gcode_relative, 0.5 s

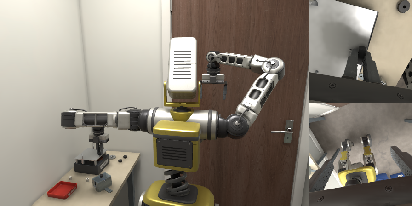R 322 -113 465, 0 0 -100, 0 -100 0, 110. L 232 539 112, 0 0 -100, 5 -100 0, 11. Base. Camera -868 -159 707, 93 29 -23, 29 -96 -2

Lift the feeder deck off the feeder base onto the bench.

T2 G91 G1 X0.0 Y-0.1 Z24.6 A0.0 B0.0 C0.0 S0.0
